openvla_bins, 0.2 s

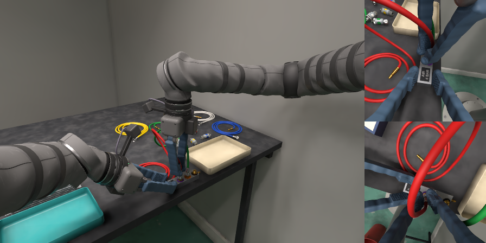R -12 125 588, -1 92 40, 39 -36 85, 6. L -42 159 574, 63 35 69, 61 32 -72, 27. Camera 396, 1 -92 -39

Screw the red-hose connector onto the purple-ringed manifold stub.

128 129 128 128 120 125 44 128 128 128 128 128 128 35
